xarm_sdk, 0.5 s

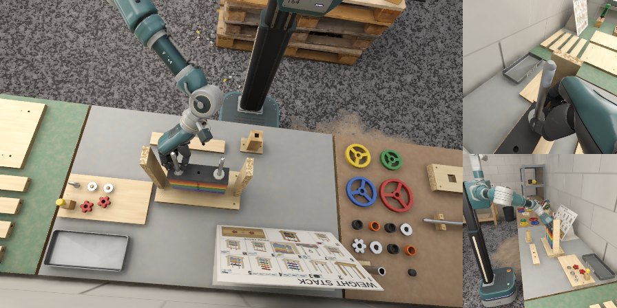R 590 -302 233, 45 15 -88, 26 -96 -3, 5, tips 15 33 124, 16 61 126, 6 44 75, -10 40 66, -21 39 59. Base. Camera 791 -202 933, -35 7 -93, -8 99 10
arm.set_servo_cartesian([590.3, -302.1, 232.7, -177.8, -28.0, 14.1])
arm.set_gripper_position(43)
arm.move_thumb(14.9, 32.8, 124.0)
arm.move_index(15.6, 61.4, 125.6)
arm.move_middle(5.9, 44.0, 74.5)
arm.move_ring(-9.8, 40.4, 65.9)
arm.move_little(-21.0, 39.4, 59.1)
base.move(0.0, 0.0, 0.0)

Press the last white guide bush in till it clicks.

arm.set_servo_cartesian([589.9, -299.9, 239.2, -177.4, -27.8, 14.0])
arm.set_gripper_position(33)
arm.move_thumb(14.4, 32.9, 124.1)
arm.move_index(14.8, 60.1, 125.5)
arm.move_middle(5.9, 43.9, 74.7)
arm.move_ring(-9.9, 41.0, 66.1)
arm.move_little(-20.7, 39.4, 59.2)
base.move(0.1, 0.1, 0.1)
